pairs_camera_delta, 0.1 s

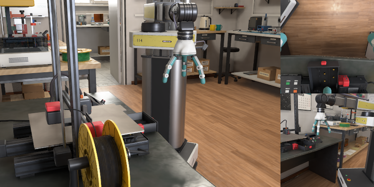R 169 -61 1177, 0 97 26, -14 26 -95, 142, tips 0 -82 147, 71 41 147, -71 41 147. Camera 442, 0 -96 -26

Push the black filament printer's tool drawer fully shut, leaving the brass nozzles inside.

position x=+0 y=+27 z=+7
